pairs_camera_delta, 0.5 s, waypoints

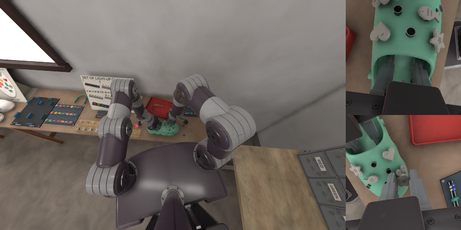R -16 37 859, -17 25 95, 27 -92 29, 23. L -105 98 908, 42 47 78, -8 87 -48, 30. Base. Head -13 61. Camera 892, 0 -48 -87

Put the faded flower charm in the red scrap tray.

R: position x=-60 y=-69 z=+82 rotation rx=-15.0 ry=+17.9 rz=+24.1 grip=-23 | L: position x=+0 y=+0 z=+1 rotation rx=+0.0 ry=+0.1 rz=-0.1 grip=+1 | base forward=+0 left=+0 turn_left=+0.0
